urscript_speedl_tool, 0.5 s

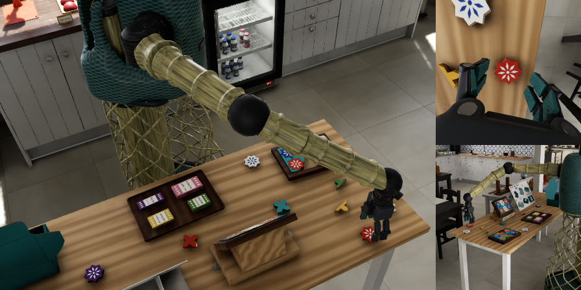R 450 1296 897, 0 100 0, 17 0 -99, 80. Base. Camera 2134, -4 70 71, 100 6 0

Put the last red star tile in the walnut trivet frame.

speedl(in_tool([-0.001, 0.000, 0.045, 0.00, 0.00, 0.02]), a=5)
rq_move(73)
set_base([0.000, 0.000, 0.000])
